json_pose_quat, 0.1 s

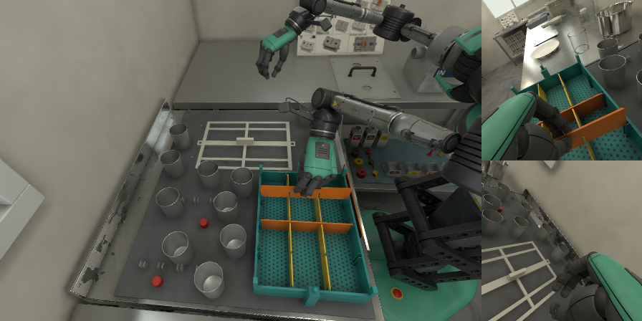R 621 -281 209, 17 9 -98, 86 47 20, 13, tips 15 33 124, 24 61 125, 6 61 125, -10 40 66, -21 39 59. L 542 84 97, 23 10 -97, 3 -100 -9, 0, tips 15 -39 124, 23 -52 125, 7 -53 125, -10 -43 56, -22 -41 51. Base. Camera 626 462 624, 11 -66 -74, -99 -8 -7
{"right": {"position": [0.621, -0.281, 0.209], "rotation": [0.052, 0.505, 0.857, 0.084], "gripper": 0.013, "thumb": [0.015, 0.033, 0.124], "index": [0.024, 0.061, 0.125], "middle": [0.006, 0.061, 0.125], "ring": [-0.010, 0.040, 0.066], "little": [-0.021, 0.039, 0.059]}, "left": {"position": [0.542, 0.084, 0.097], "rotation": [0.049, -0.992, -0.011, -0.119], "gripper": 0.000, "thumb": [0.015, -0.039, 0.124], "index": [0.023, -0.052, 0.125], "middle": [0.007, -0.053, 0.125], "ring": [-0.010, -0.043, 0.056], "little": [-0.022, -0.041, 0.051]}, "base": [0.000, 0.000, 0.000]}

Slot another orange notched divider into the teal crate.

{"right": {"middle": [0.006, 0.062, 0.125]}, "left": {"position": [0.543, 0.084, 0.092], "rotation": [0.048, -0.992, -0.011, -0.116], "thumb": [0.016, -0.053, 0.118], "index": [0.022, -0.045, 0.122], "middle": [0.006, -0.047, 0.122], "ring": [-0.010, -0.044, 0.056], "little": [-0.021, -0.040, 0.052]}}
